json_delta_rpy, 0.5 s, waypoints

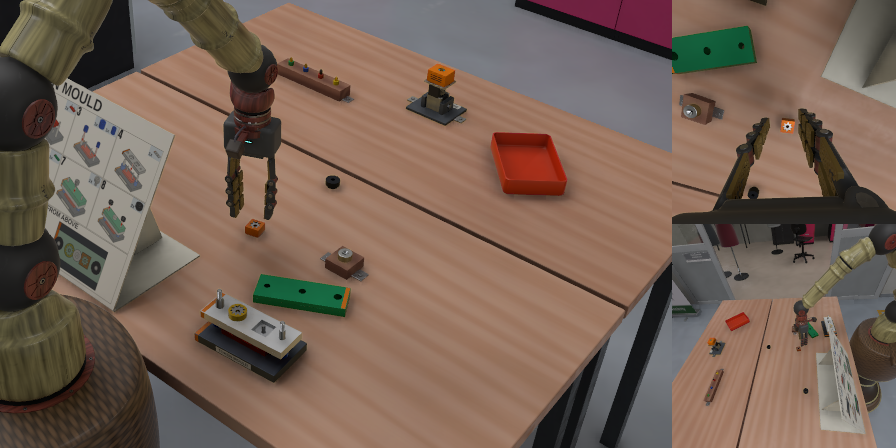R 529 162 87, -1 -2 -100, -60 80 -1, 47. Base. Camera -245 -981 1100, 52 60 -61, 78 -62 5

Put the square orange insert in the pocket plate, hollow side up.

{"arm": {"position": {"x": 21.0, "y": 24.8, "z": -8.9}, "rotation": {"roll": 0.2, "pitch": -0.3, "yaw": -9.5}}}
